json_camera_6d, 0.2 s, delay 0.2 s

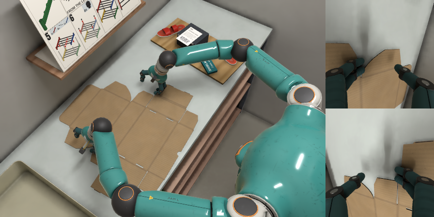R -59 -108 1488, -34 37 86, 80 60 5, 67, tips 0 -42 146, 12 41 147, -12 41 147. L -315 137 1312, -44 30 85, -76 -63 -17, 67, tips 0 42 146, 12 -42 147, -12 -42 147. Base. Camera 1195, 0 -57 -82
{"right": {"position": [-0.059, -0.108, 1.488], "rotation": [0.500, -0.707, 0.500, 0.798, 0.600, 0.051], "gripper": 0.067, "thumb": [0.000, -0.042, 0.146], "index": [0.012, 0.041, 0.147], "middle": [-0.012, 0.041, 0.147]}, "left": {"position": [-0.315, 0.137, 1.312], "rotation": [-0.484, 0.714, -0.506, -0.757, -0.632, -0.168], "gripper": 0.067, "thumb": [0.000, 0.042, 0.146], "index": [0.012, -0.042, 0.147], "middle": [-0.012, -0.042, 0.147]}, "base": [0.000, 0.000, 0.000]}

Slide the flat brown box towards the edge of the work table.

{"right": {"position": [-0.013, -0.112, 1.492], "rotation": [0.536, -0.687, 0.490, 0.777, 0.629, 0.031], "gripper": 0.068, "thumb": [0.000, -0.042, 0.146], "index": [0.012, 0.043, 0.147], "middle": [-0.012, 0.042, 0.147]}, "left": {"position": [-0.280, 0.125, 1.325], "rotation": [-0.522, 0.695, -0.494, -0.736, -0.660, -0.150], "gripper": 0.073, "thumb": [0.000, 0.041, 0.146], "index": [0.012, -0.047, 0.147], "middle": [-0.012, -0.047, 0.147]}, "base": [0.000, 0.000, 0.000]}
